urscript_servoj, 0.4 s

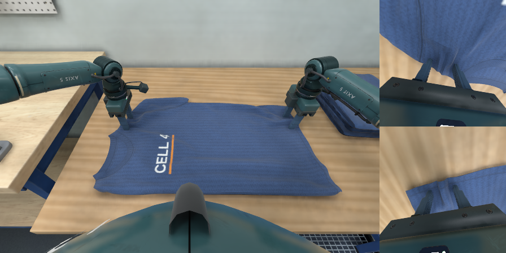R joints 63 44 -61 64 -111 90 -74, 558 -368 815, 0 0 -100, -100 0 0, 50. L joints 88 35 -106 73 -86 72 -52, 554 227 815, 0 -1 -100, -100 0 0, 50. Torso joints 354. Base. Head 0 48. Camera 107 0 1280, 67 0 -74, 0 -100 0
servoj([1.1004, 0.7686, -1.0727, 1.1255, -1.9368, 1.5639, -1.2978]) # right
rq_move(140) # right
servoj([1.5280, 0.6023, -1.8585, 1.2693, -1.5060, 1.2579, -0.9101]) # left
rq_move(139) # left
set_torso([0.354])
set_base([0.000, 0.000, 0.0000])
set_head([-0.0009, 0.8390])

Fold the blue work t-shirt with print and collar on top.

servoj([1.0863, 0.7869, -1.0722, 1.1544, -1.9314, 1.5641, -1.2873]) # right
rq_move(163) # right
servoj([1.5269, 0.6195, -1.8635, 1.3035, -1.5156, 1.2490, -0.8922]) # left
rq_move(162) # left
set_base([0.000, 0.000, -0.0001])
